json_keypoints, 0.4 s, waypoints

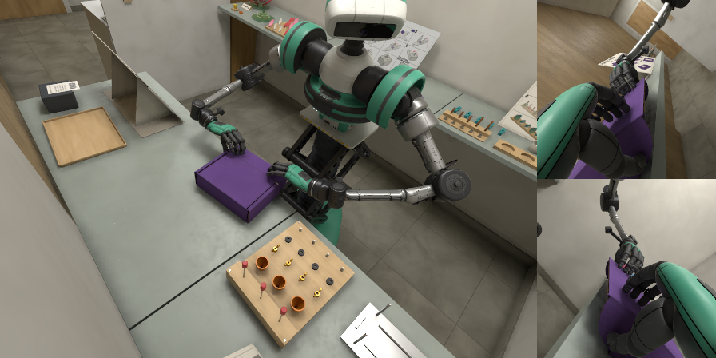R 418 -136 872, 8 66 -75, -29 73 61, 58, tips 15 9 124, 21 83 126, 4 82 125, -12 77 122, -28 78 109. L 384 67 870, 30 -60 -74, 2 78 -62, 62, tips 15 -8 124, 21 -85 125, 4 -86 125, -12 -86 122, -27 -88 109. Base. Camera 903 476 1574, -51 -45 -73, -74 67 11
{"right": {"points": [408.3, -215.4, 961.7, 429.9, -165.1, 847.9, 406.9, -107.7, 895.9], "thumb": [15.0, 9.3, 124.0], "index": [20.8, 82.8, 125.7], "middle": [4.2, 82.4, 125.0], "ring": [-12.2, 76.5, 121.5], "little": [-27.9, 78.4, 109.2]}, "left": {"points": [348.4, 139.3, 958.7, 385.0, 99.5, 844.0, 383.7, 35.3, 895.2], "thumb": [14.6, -8.3, 123.6], "index": [21.1, -84.8, 124.8], "middle": [4.2, -85.9, 125.1], "ring": [-12.2, -86.0, 121.6], "little": [-27.5, -88.3, 109.0]}, "base": [0.0, 0.0, 0.000]}

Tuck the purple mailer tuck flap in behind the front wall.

{"right": {"points": [399.9, -214.9, 956.2, 428.6, -162.2, 845.6, 403.2, -107.0, 891.5], "thumb": [14.9, 10.3, 123.8], "index": [20.7, 80.7, 125.7], "middle": [3.7, 81.4, 125.3], "ring": [-12.2, 76.3, 121.5], "little": [-27.8, 78.4, 109.2]}, "left": {"points": [341.4, 136.8, 955.1, 384.9, 97.9, 842.8, 379.9, 34.2, 891.7], "thumb": [15.7, -9.3, 124.5], "index": [21.2, -84.5, 125.5], "middle": [4.2, -85.3, 125.3], "ring": [-12.2, -86.1, 121.7], "little": [-27.6, -88.3, 109.0]}, "base": [0.2, 0.0, 0.000]}
